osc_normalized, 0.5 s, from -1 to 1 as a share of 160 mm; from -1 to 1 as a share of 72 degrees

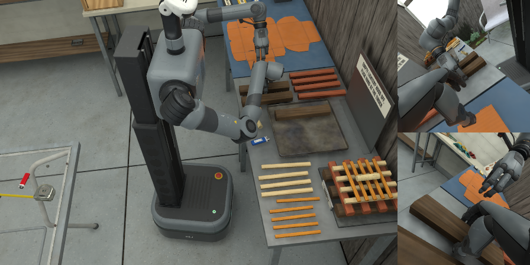R 381 279 846, 0 1 -100, -19 98 1, 47, tips 17 11 124, 26 75 125, 6 75 125, -13 40 67. L 346 427 917, 1 0 -100, -23 97 -1, 65, tips 16 -6 124, 27 -87 124, 6 -88 124, -13 -40 67. Base. Camera 350 -1026 2100, -15 61 -77, 99 14 -9

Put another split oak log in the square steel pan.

[-0.002, -0.003, 0.104, 0.000, 0.000, 0.000, 0.45, 0.007, 0.116, -0.019, -0.008, -0.060, -0.013, 0.000, -0.059, -0.018, 0.000, 0.000, -0.015, 0.000, 0.000, 0.000, 0.000, 0.000, 0.000, -0.37, 0.000, 0.000, 0.000, 0.000, 0.000, 0.000, 0.000, 0.000, 0.000, 0.000, 0.000, 0.000, 0.000, 0.000, 0.000]
